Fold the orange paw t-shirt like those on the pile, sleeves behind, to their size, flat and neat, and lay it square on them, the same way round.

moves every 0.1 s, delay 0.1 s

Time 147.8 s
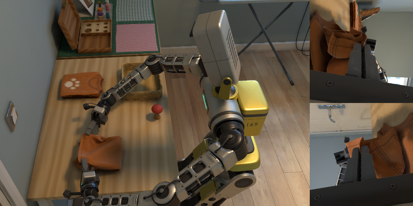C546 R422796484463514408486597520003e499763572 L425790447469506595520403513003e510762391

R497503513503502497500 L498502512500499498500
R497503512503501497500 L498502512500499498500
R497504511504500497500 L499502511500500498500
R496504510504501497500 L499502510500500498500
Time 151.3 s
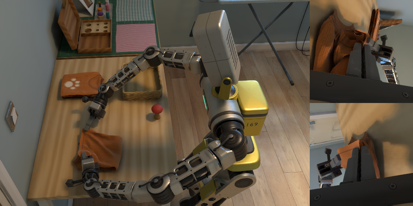C546 R417806499461542418501589545003e496752574 L421802462464527589503405530003e505760397

R501501496 L499504491495499499500
R501501496502500500500 L500504491495499499500
R501501495502500500500 L500504492495499499500
R501501495502500500500 L499504493495499500500
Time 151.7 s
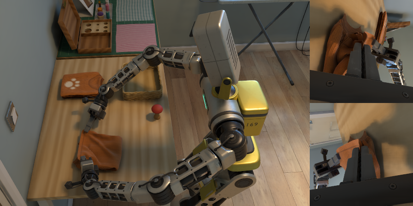C546 R418806497461544419501588547003e496751574 L420803458463534587501407537003e505758395

R501502495502500500500 L499504493495500501500
R501501495502500500500 L500504494496500501500
R501501495502500500500 L499503494496499500500
R501501496502500500500 L499503495496499500500
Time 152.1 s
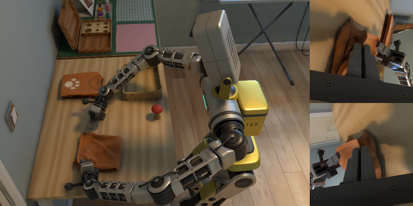C546 R418807495461546420501587550003e495750573 L420805455462539584502410543003e506756394

R501502496 L500503495
R501502496501500499500 L500503496498500500500
L500502498
hold
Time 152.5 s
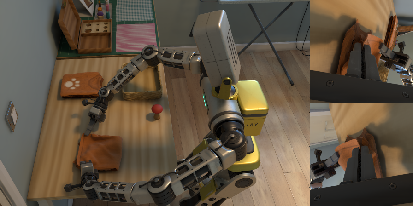C546 R419807493462548421502586551003e494749571 L420806453462543582502412547003e506755393

hold
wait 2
R500501500503500500500 L500501500497500500500
R500502500506500500500 L500502499494500500500
R500502500507500500500 L500503499492500501500
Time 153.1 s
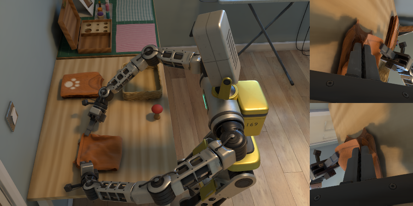C546 R419808493462549422502585553003e494748571 L420807453462544581501412548003e506754393

R500504501508500500500 L500504499491500501500
R500503501508500500500 L500504499492500500500
R500502501506500499500 L500503499493500500500
hold
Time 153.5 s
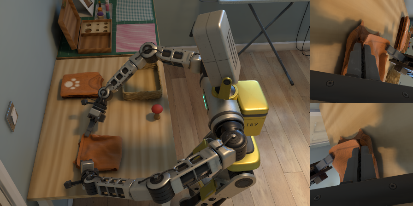C546 R419809493462558428501578562003e492742568 L420808453462553575502419559003e505750393

R500500501501501500500
hold
R500500500
hold
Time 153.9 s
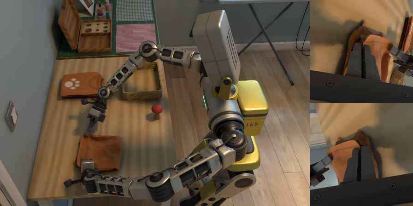C546 R418809494461560430502577564003e492740568 L420808453461556573502421561003e504749393

R500500500500499500506 L500500500499500500506
L500498499
R500499501500499500509 L500497498500500500508
R500498502 L500498497
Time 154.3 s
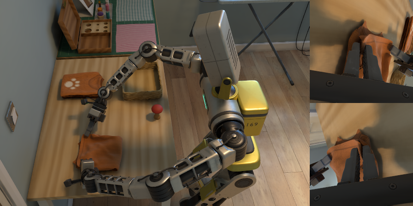C546 R418809494462560430502577564007e492740568 L420808453461556573502422562008e504748393

R500497504501500500500 L500498496
R500497507 L500497493499500500500
R500497508501500500500 L501496491498500500503
R501497509502500499500 L502497491
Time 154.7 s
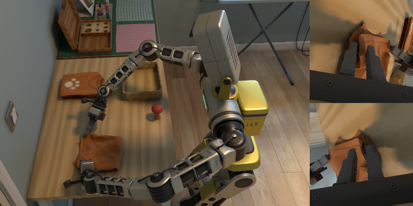C546 R418808496462560430501576565016e492739569 L420807451461557573502422562016e505747392

R501497509502500499504 L501497491499500500500
R501497509 L501497491498500500500
R501497505504500500504e499487497 L501497495495500500505
R501497500509500500500e496475487 L501497500491500500500
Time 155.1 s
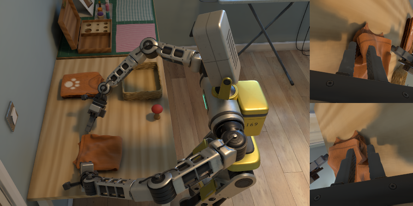C546 R419807499463562431502575566020e493737571 L421806447461559571502423564019e506745390

R502496496511500500504 L501496504489501499505
R502496497512500500500 L500496504487501499500
R503496497513500500505 L500497505486500500504e494472514
R503496496513500500500e498474475 L501497504487500500500
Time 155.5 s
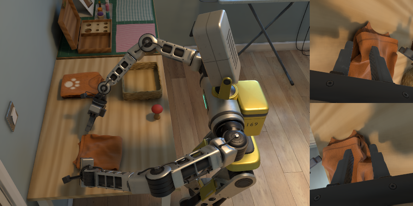C546 R420805499463572441502564577028e491726563 L421804448463570561502435576029e504737393

R503496496513500499504e500481480 L501496503487500500504
R502496497512501499500e500486482 L500496504487500500500e496480516
R502495497512501500504e500488484 L501496505487501500505e496484516
R502495497513500500500e500489484 L501496504487501500500e496485518
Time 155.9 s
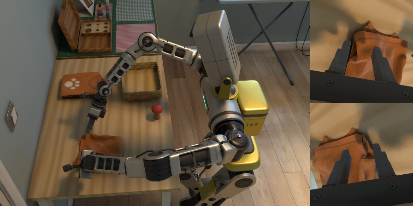C546 R421803497463582456502548588037e491717554 L421802449462580546502451587037e502726399

R502495496513500500505e500490483 L501495503487500500504e497485518
R503496497512501500500e500492482 L501495504487500500500e497487518
R502495497512501500504e501492482 L501496504487500500504e497489519
R502495497512500499500e501493481 L501496504487500500500e497490520
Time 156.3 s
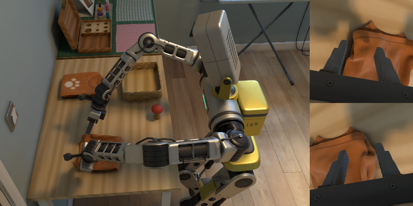C546 R422801496462588473503530595046e491712547 L422800451463588530503469595046e500720407

R502495497509500500500e501495485 L500496502490500500500e498493515
R501498499505500500500 L499498501495500500500
L500499500
hold
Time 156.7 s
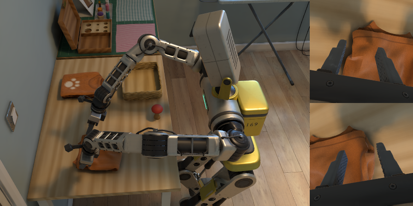C546 R423799495462591485503517599050e491710541 L422799452463591517503483598050e499717413

R500500500
R500501500 L500501500
R499503499 L499503501
R498505498501500500497e497507500 L499505501499500500496e498507499
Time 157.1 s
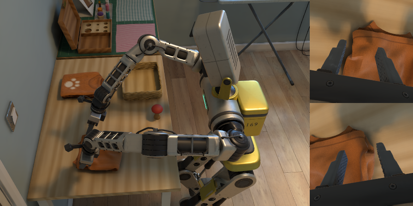C546 R423800495462592485503517599050e491710541 L422799452463591517503483599050e499717413

R497506498501500500497e497509500 L499507502e498508498
R497507499501501500500e497509499 L499509501499500500495e498509500
R498509498e497509498 L499509501e497508502
R498510498501500500500e497510498 L499510501499500500500e497509502
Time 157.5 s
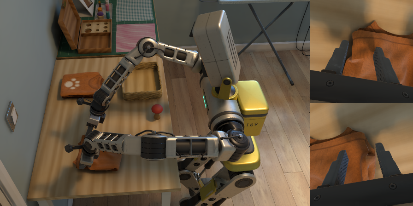C546 R421802494462592487504515599047e490714540 L421803453463592515503485599043e499720413

R498510498e497510499 L499511502e497510501
R499511498501500501496e497510500 L499511502499500500496e498511500
R499511499e497510500 L499510501e498510500
R499510499500500500500e498510501 L500510500e498510499
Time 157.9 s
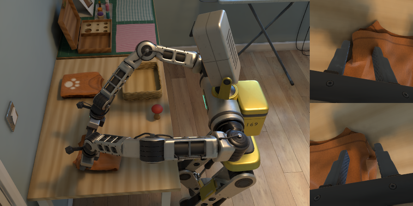C546 R421807493462592488503514599043e488718540 L421807453463592514503486599039e497724413

R499508500e498509502 L500509501e499509499
R500506500e499506502 L500506500
hold
R500500500
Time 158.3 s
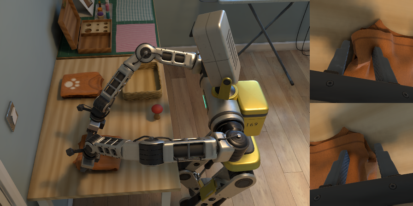C546 R420810493462592488503514599043e488722540 L421810453463592514503486599039e497728413

hold
hold
R499502500 L499502500
R499506500 L499506500
R499507499 L499508501
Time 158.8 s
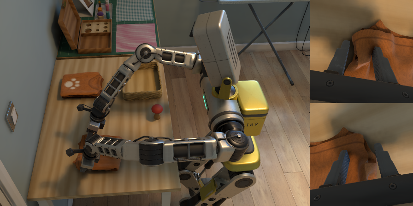C546 R420811493462592488503514599043e487722540 L420811453463592514503486599039e497728413

R499505499 L499506501
R499503499500500500497 L499503501
hold
R499502500 L499502501
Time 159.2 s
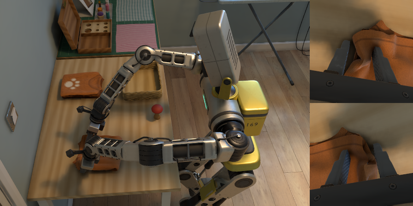C546 R420813493462592488503514599040e487724540 L420813454463592514503486599039e497730414

R499502500 L499503501
R499503500 L500503500
R499504500
R499504500500500500503 L500503500
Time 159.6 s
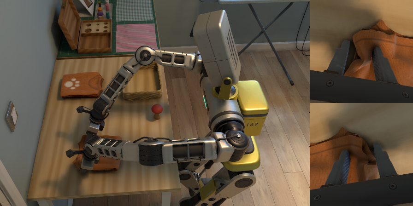C546 R420813493462592488503514599040e487725540 L420813454463592515503486599039e497730414

hold
R499504501
R499504501500500500497
hold
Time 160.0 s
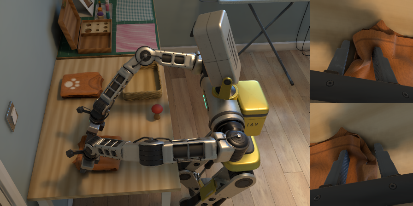C546 R420813493462592488503514599042e487725539 L420813454463592515503485599039e497730414

hold
R499504500
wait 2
R499504500501500499500
R499503500502499499500 L499504500499501499500
R499503499501499499492 L499504501500501499494
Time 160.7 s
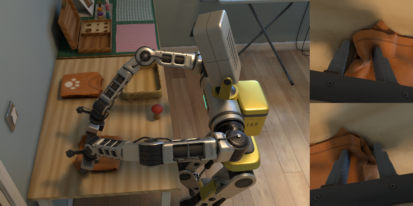C546 R420814493462592489504513599040e487725539 L420813454463592515503486599039e497730414

R499503498 L500504503502500499500
R499503498499500500495 L500504502503500500494
R499503497497500500500 L500504503504500500500
R500503497497500500493 L500504503504500499490
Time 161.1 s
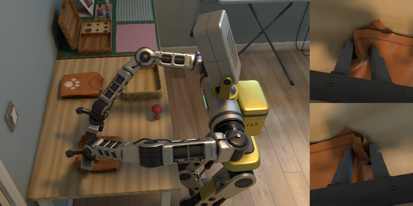C546 R419814492463592488503514599027e487726538 L420813455463591518504482598027e497731413

R500503497497500500500 L500504503504500499500
R500503497496500500493 L501504502505500499496
R500503496494500500500 L501504504506500499500
R499503496492500500493 L500504504507500499493
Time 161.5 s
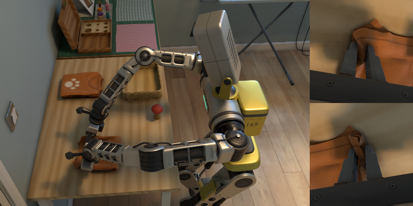C546 R419813490462591482503520598014e487727540 L420813456463590525504474597015e497733411

R500503496491500500493 L501503505508500499493
R500503497493500500500 L501504504507500499500
R500503498
hold
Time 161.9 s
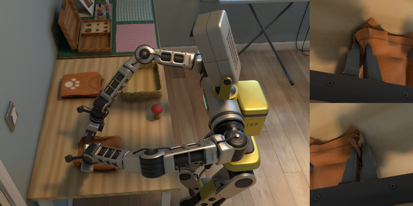C546 R419813489462588473503531595006e487728545 L420813457464587534503465594008e498736407

R500503499500500499490
hold
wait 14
R500503500 L501503501
R500501500499499502500 L501501501501500501500
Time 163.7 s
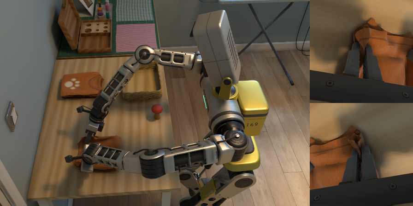C546 R419813489462588473503531595005e487729545 L420813457464587534504465593008e498736407

R500498501497499504500e501497508 L501499501502500503500
R500495501496500505500 L501497500502500504500
R500492501495500506500e502494511 L501495500503501505500
R501490501495499507500e503493514 L501492500503501506500
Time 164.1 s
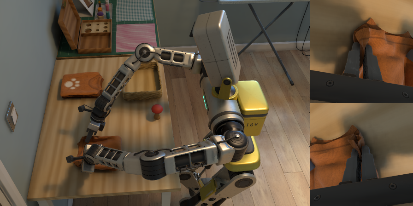C546 R419812489458585469501534594005e487727547 L420812457460584536505463593008e499735405

R502489500495499507500e504492514 L501490500504500506500
R502489500495498507500e504494514 L502489500505501507500
R503489500495497508500e504498517 L503489499505502507500
R503489501495497508500e504503520 L503488499505503507500
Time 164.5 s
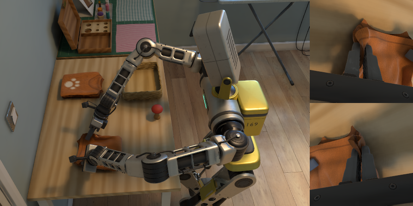C546 R420808489450578463496541591005e488724553 L421808457453578541510458590007e501732400

R503489501495498507500e505508523 L503489499505503507500
R503490500495498507500e505513523 L503490499505502507500
R503490500496498507500e505514521 L503490500505502506500
R502492500496498506500e506514520 L503492500504502505500
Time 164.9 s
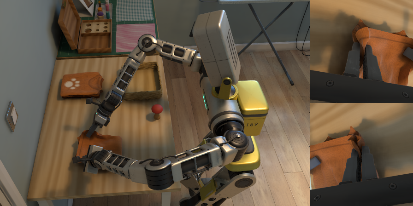C546 R421803489443569455488547588004e490727562 L422803457446569548518453587007e504731394

R502494500497498504500 L503494500503501504500
R501496501 L502497499
R500498500500500501500
R500500500500500501500
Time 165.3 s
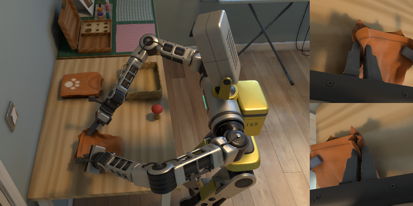C546 R422800490440564451483549585004e492731568 L423800457443564552522451584007e506731390

R500501500
hold
hold
R500500500
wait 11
L500499500500500501500
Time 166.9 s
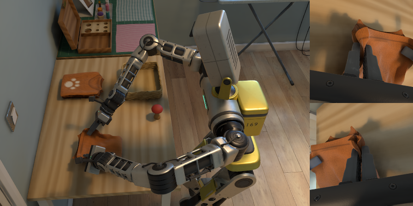C546 R422800490440563452483549585004e492731568 L423800457443564552522451584007e506731390

R501496500499499503500 L500496500501500503500
R501492500499498506500 L501493501501501506500
R501489500499498507500 L502491501501501507500
R501487500498498508500 L502489501502501508500
